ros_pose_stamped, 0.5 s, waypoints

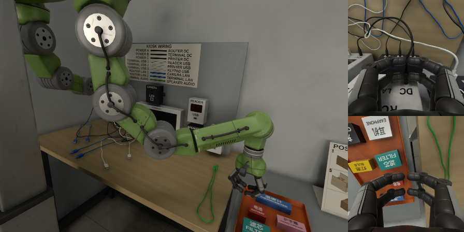R 339 -574 922, 5 0 -100, 17 99 0, 3, tips 19 -9 131, 18 10 130, -18 9 131, -18 -9 130. L 602 375 1046, 3 1 -100, -1 100 1, 0, tips 19 9 128, 18 -7 129, -18 -11 129, -18 12 129. Base. Camera -247 -582 1336, 85 46 -28, 49 -87 6
right_pose: {position: {x: 0.3388, y: -0.5739, z: 0.9225}, orientation: {x: 0.086, y: 0.996, z: 0.000, w: 0.023}}
right_gripper: {position: 0.0030}
right_thumb: {thumb_x: 0.0187, thumb_y: -0.0093, thumb_z: 0.1307}
right_index: {index_x: 0.0184, index_y: 0.0097, index_z: 0.1301}
right_middle: {middle_x: -0.0184, middle_y: 0.0095, middle_z: 0.1306}
right_ring: {ring_x: -0.0184, ring_y: -0.0094, ring_z: 0.1305}
left_pose: {position: {x: 0.6017, y: 0.3755, z: 1.0462}, orientation: {x: -0.003, y: 1.000, z: 0.003, w: 0.014}}
left_gripper: {position: 0.0000}
left_thumb: {thumb_x: 0.0189, thumb_y: 0.0090, thumb_z: 0.1284}
left_index: {index_x: 0.0184, index_y: -0.0070, index_z: 0.1291}
left_middle: {middle_x: -0.0184, middle_y: -0.0105, middle_z: 0.1291}
left_ring: {ring_x: -0.0184, ring_y: 0.0118, ring_z: 0.1293}
base: {forward: 0.0000, left: 0.0000, turn_left: 0.000}

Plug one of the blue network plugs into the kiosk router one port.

right_pose: {position: {x: 0.3386, y: -0.5743, z: 0.9223}, orientation: {x: 0.086, y: 0.996, z: 0.000, w: 0.023}}
right_gripper: {position: 0.0026}
right_thumb: {thumb_x: 0.0187, thumb_y: -0.0096, thumb_z: 0.1304}
right_index: {index_x: 0.0184, index_y: 0.0099, index_z: 0.1303}
right_middle: {middle_x: -0.0184, middle_y: 0.0090, middle_z: 0.1303}
right_ring: {ring_x: -0.0184, ring_y: -0.0097, ring_z: 0.1303}
left_pose: {position: {x: 0.6009, y: 0.3751, z: 1.0513}, orientation: {x: -0.003, y: 1.000, z: 0.002, w: 0.012}}
left_gripper: {position: 0.0196}
left_thumb: {thumb_x: 0.0181, thumb_y: 0.0178, thumb_z: 0.1304}
left_index: {index_x: 0.0184, index_y: -0.0175, index_z: 0.1302}
left_middle: {middle_x: -0.0184, middle_y: -0.0171, middle_z: 0.1303}
left_ring: {ring_x: -0.0184, ring_y: 0.0175, ring_z: 0.1305}
base: {forward: -0.0002, left: 0.0000, turn_left: 0.000}
